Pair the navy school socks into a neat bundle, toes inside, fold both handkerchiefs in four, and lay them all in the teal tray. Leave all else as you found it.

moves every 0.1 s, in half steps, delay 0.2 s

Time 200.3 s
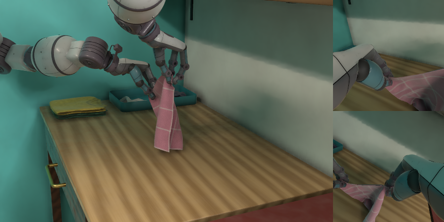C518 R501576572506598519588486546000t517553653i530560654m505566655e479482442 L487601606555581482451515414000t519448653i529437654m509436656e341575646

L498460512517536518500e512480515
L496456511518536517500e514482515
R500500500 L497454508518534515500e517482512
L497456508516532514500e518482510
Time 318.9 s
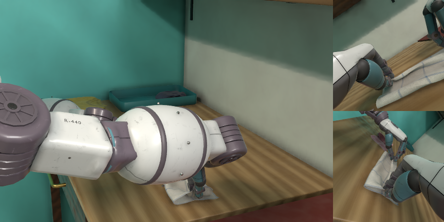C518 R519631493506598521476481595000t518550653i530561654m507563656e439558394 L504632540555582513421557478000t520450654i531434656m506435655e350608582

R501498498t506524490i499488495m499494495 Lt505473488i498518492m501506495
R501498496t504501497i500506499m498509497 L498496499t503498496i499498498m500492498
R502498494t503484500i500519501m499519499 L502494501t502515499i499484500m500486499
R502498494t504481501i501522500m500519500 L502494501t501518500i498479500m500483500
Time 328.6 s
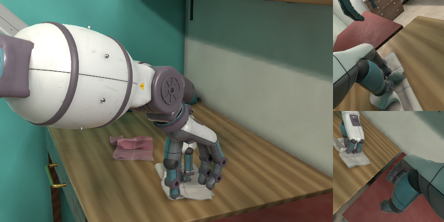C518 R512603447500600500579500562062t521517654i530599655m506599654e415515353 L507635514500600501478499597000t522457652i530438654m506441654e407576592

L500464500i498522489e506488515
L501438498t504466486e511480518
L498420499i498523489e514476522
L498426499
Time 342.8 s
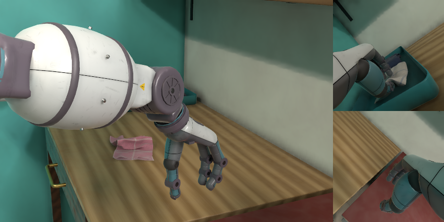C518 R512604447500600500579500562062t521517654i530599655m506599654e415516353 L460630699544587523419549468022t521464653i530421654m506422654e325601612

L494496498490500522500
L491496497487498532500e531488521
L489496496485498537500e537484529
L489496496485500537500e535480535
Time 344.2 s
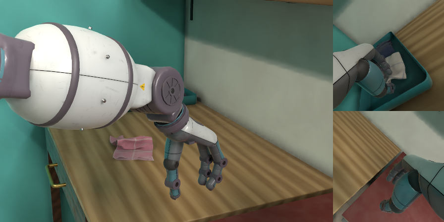C518 R512604447500600500579500562062t521517654i530599655m506599654e415516353 L456629697511599510408514463025t521465653i530420654m506420654e334596620

hold
L502500501
L500494500t500502500i500498500m500498500
L499466496500502500500t500505500i500494500m500494500
L496432492499504502500t500509500i500491500m500491500
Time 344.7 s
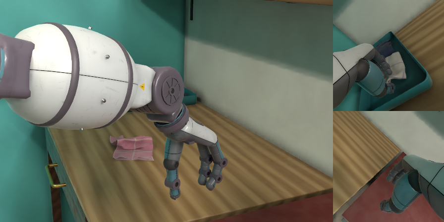C518 R512604447500600500579500562062t521517654i530599655m506599654e415516353 L456629697511599510408514463025t521465653i530420654m506420654e334596620

L496412486499504504500t500510500i500490500m500489500
L494410481499506504500m500493500
L493416472499506504500t500504500e502488518
L492422468499506504500
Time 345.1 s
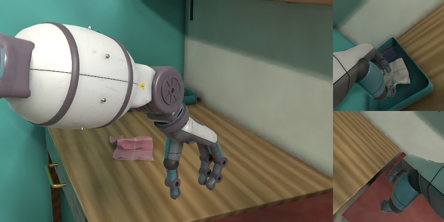C518 R512603447500600500579500562062t521517654i530599655m506599654e415515353 L455616695510599510407512465046t521475653i530409654m506409654e334594623

L496450475
hold
L500500500497500501500
hold
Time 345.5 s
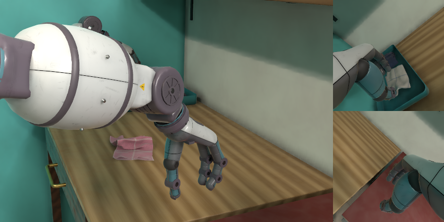C518 R512604447500600500579500562062t521517654i530599655m506599654e415516353 L454603690508599510406511468050t521477653i530407654m506407654e334592626

hold
hold
L508498458497514508500t500501500i500498500m500499500
L516498417495528515500
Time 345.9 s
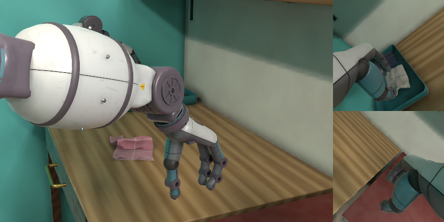C518 R512604447500600500579500562062t521517654i530599655m506599654e415516353 L454603690508599509406510468050t521477653i530407654m506407654e334592626

L520498393494536519500i500499500m500499500
L520500393492538518500
L518500392490538518500e527494507
L517502394489540515500e533496503
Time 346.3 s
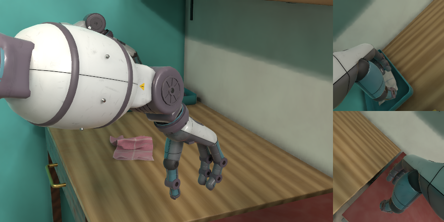C518 R512603447500600500579500562062t521517654i530599655m506599654e415516353 L456603677501600506402502483052t521478653i530406654m506406654e335591628

L518502392487540513500e534498499
L518504392487540513500e535496497
L518504392488540511500e535500491
L518506392489542507500
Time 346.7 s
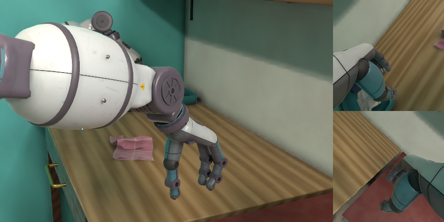C518 R512604447500600500579500562062t521517654i530599655m506599654e415516353 L459603653491600500401491513052t521478653i530406654m506406654e340590629

L518510392488542504500
L518510392489542501500
L515510393490542499500
L514514391493542496500e525516469
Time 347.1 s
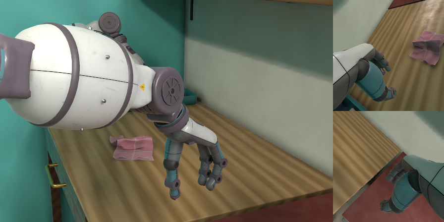C518 R512604447500600500579500562062t521517654i530599655m506599654e415516353 L463605632486599497409488541052t521478653i530406654m506406654e346590627

L514516391494540492500
L514518391497540490500
L515518393498540489500
L515520395500540487500
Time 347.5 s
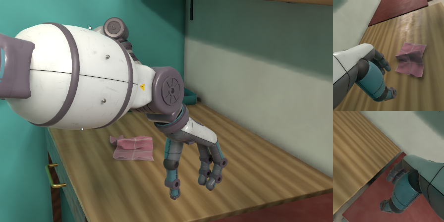C518 R512604447500600500579500562062t521517654i530599655m506599654e415516353 L465607610489599497424494565052t521478653i530406654m506406654e351592621

L513528394501540485500e515516463
L513530394503540484500e515516463
L510534396505538485500e515516463
L509534404506536487500
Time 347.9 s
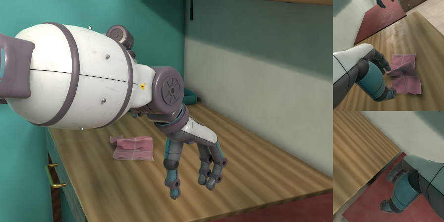C518 R512603447500600500579500562062t521517654i530599655m506599654e415516353 L469612589498600500445499583052t521478653i530406654m506406654e354595616

L506524439503524491500
L504510476
L500502500
hold
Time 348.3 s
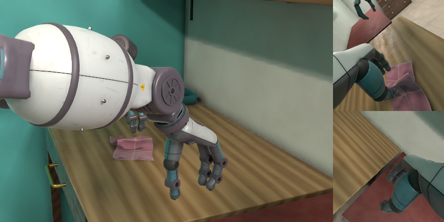C518 R512604447500600500579500562062t521517654i530599655m506599654e415516353 L471617573506600504463499593052t521478653i530406654m506406654e357597610

hold
hold
L502520501499502502500i500501500m500501500
L501542503498506506500
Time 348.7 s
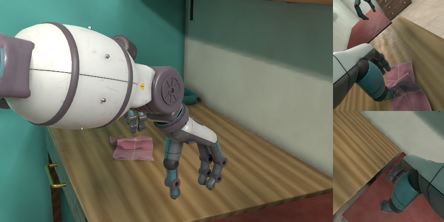C518 R512603447500600500579500562062t521517654i530599655m506599654e415516353 L471618574506600503463500593052t521478653i530406654m506406654e357598610

L501556503497508508500
L501552503498508506500
L502552501498508506500t500499500
L499550502498508506500
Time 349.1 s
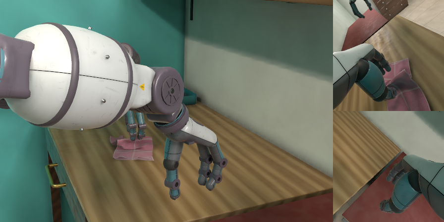C518 R512604447500600500579500562062t521517654i530599655m506599654e415516353 L471625574503600502467499594051t521478653i530407654m506407654e358598610

L500532500499506504500
hold
hold
Lt500498500i500501500m500502500
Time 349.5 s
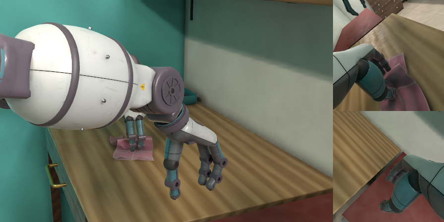C518 R512604447500600500579500562062t521517654i530599655m506599654e415516353 L471634574500600500471500596050t521477653i530407654m506407654e359597609

Lt500495500i500504500m500505500
Lm500505500
Lt500496500i500504500m500505500
Lt500496500i500504500m500505500
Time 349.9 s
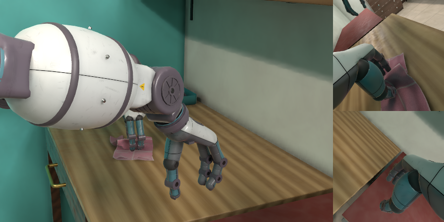C518 R512604447500600500579500562062t521517654i530599655m506599654e415516353 L471633574500600500471500596046t521475653i530408654m506409654e359597609

Lt500496500i500504500m500505500
Lt500496500i500504500m500505500
Lt500496500i500504500m500505500
Lt500496500i500504500m500505500
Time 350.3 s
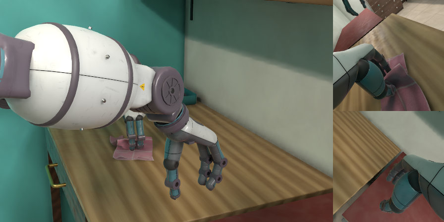C518 R512604447500600500579500562062t521517654i530599655m506599654e415516353 L471633574500600500471500596034t521469653i530414654m506416654e359597609

Lt500495500i500504500m500505500
Lt500495500i500504500m500505500
Lt500495500i500504500m500505500
Lt500495500i500504500m500505500
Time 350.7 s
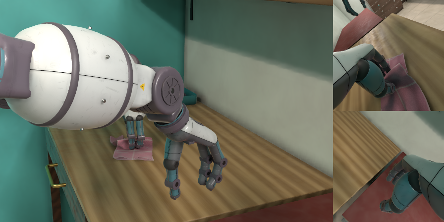C518 R512604447500600500579500562062t521517654i530599655m506599654e415516353 L471633574500600500471500596023t522464653i530419654m506423654e359597609

Lt500495500i500504500m500505500
Lt500495500i500504500m500505500
Lt500495500i500504500m500505500
Lt500495500i500504500m500505500
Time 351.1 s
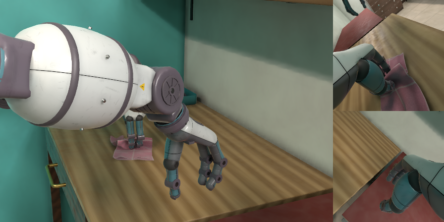C518 R512604447500600500579500562062t521517654i530599655m506599654e415516353 L471633574500600500471500596011t522458653i530424654m506429655e359597609

Lt500495500i500504500m500505500
Lt499495500i500505500m500506500
Lt499494500i500505500
Lt500493499i500505500m500504499
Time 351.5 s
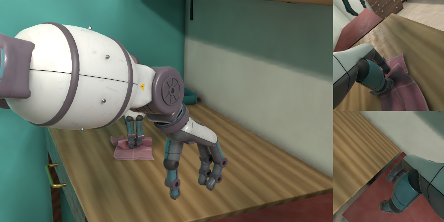C518 R512604447500600500579500562062t521517654i530599655m506599654e415516353 L471633574500600500471500596000t522453654i530429655m506435655e359597609

Lt500496499i500506500
Li500507499
Lt500494498i500505498
Lt502480493i499511495m501507496
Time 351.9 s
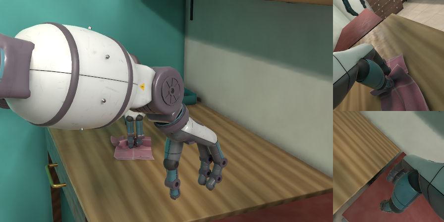C518 R512604447500600500579500562062t521517654i530599655m506599654e415516353 L471633574500600500471500596000t521453655i530433656m505437656e359597609

Lt504466486i499519491m501511494
Lt505458480i499526487m501514492
hold
hold
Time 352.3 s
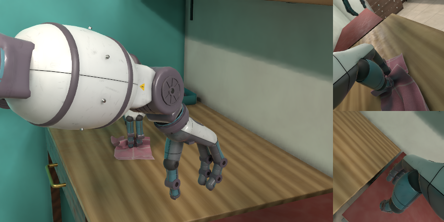C518 R512604447500600500579500562062t521517654i530599655m506599654e415516353 L471633574500600500471500596000t521452654i530433655m505439654e359597609

Lt505460481m503510494
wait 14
L500494500
L500484500e503500497
L500466500e507498498
L500450500
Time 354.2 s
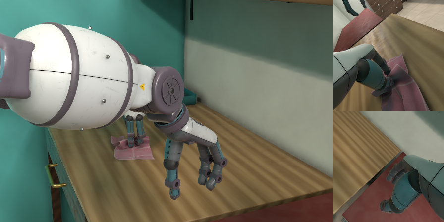C518 R512604447500600500579500562062t521517654i530599655m506599654e415516353 L470633574500600500471499596000t521450654i530433655m504441654e359597609

L500428500
L500418500
L502440501
L500476500
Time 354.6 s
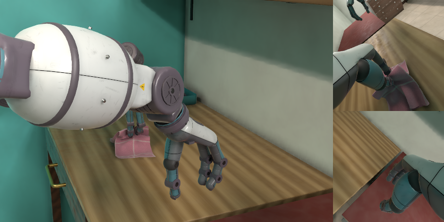C518 R512604447500600500579500562062t521517654i530599655m506599654e415516353 L471621574500600500471500596000t521450654i530433655m504441654e360596610

hold
hold
hold
hold
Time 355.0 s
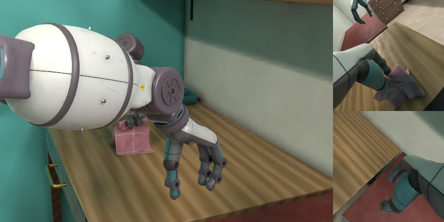C518 R512604447500600500579500562062t521517654i530599655m506599654e415516353 L471616574500600501471499596000t521450654i530433655m504441654e363595611

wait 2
L499476502501488496500
L499452504503476492500
L499436508505470491500e482508498
L497440514505470491500e484506497
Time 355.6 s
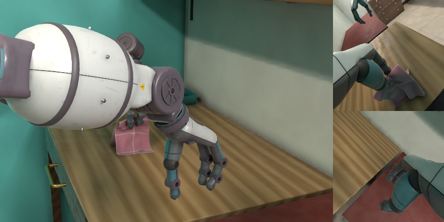C518 R512604447500600500579500562062t521517654i530599655m506599654e415516353 L471615574500600501469499595000t521450654i530433655m504441654e362595611

L499444521503470491500e485506499
L504448533503470491500
L517460561501470492500
L533470589499470491500
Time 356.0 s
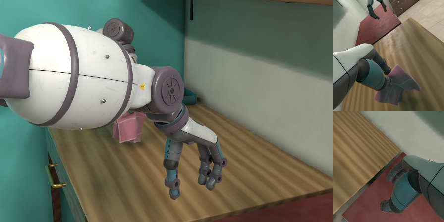C518 R512603447500600500579500562062t521517654i530599655m506599654e415515353 L471602577506600504450499586000t521450654i530433655m504441654e359596611

L542478605496468492500
L542482607496468492500e504490514
L542484607499468491500e507490511
L542486607499468491500e506490513
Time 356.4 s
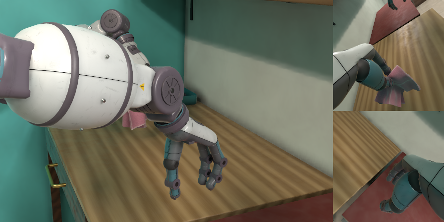C518 R512603447500600500579500562062t521517654i530599655m506599654e415516353 L476596592510599505433503574000t521450654i530433655m504441653e358595615

L539488608499468491500e507490515
L539488610497468490500e510490514
L537490610497468490500e511488512
L536490612499468491500e513486511
